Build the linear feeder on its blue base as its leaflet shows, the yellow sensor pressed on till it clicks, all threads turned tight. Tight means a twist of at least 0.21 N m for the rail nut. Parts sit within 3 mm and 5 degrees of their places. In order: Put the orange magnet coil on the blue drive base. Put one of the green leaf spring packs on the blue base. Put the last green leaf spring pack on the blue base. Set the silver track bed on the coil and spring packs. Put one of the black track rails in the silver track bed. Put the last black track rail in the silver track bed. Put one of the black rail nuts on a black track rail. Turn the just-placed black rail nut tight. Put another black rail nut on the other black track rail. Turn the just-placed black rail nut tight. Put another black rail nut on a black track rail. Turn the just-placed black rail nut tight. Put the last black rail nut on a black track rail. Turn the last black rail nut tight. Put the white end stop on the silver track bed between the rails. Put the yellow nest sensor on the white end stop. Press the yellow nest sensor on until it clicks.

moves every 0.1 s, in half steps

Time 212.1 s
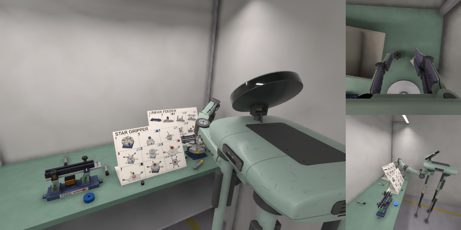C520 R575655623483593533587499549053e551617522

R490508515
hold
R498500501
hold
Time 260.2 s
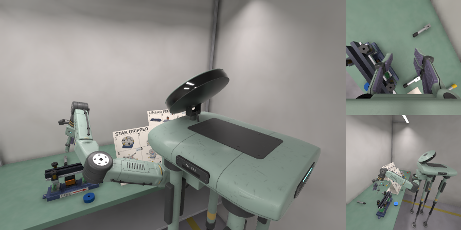C520 R364630480461591513511490599053e431609401

R527516577500520506500e487506527
R521512556499514504500
R512504534501508504500
R505502517
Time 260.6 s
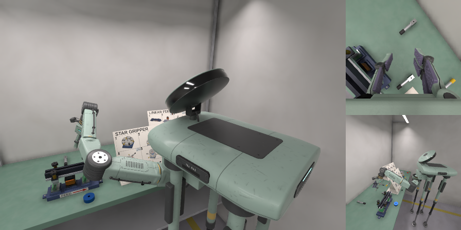C520 R369632493459590517522491597053e429610406

hold
hold
hold
hold
B500499499
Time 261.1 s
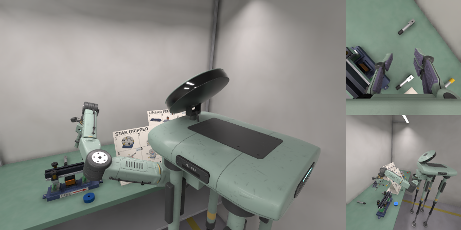C520 R369632494459590518522491597053e429610406

B499495495
B498489489
R502498501 B498481481
B497473473
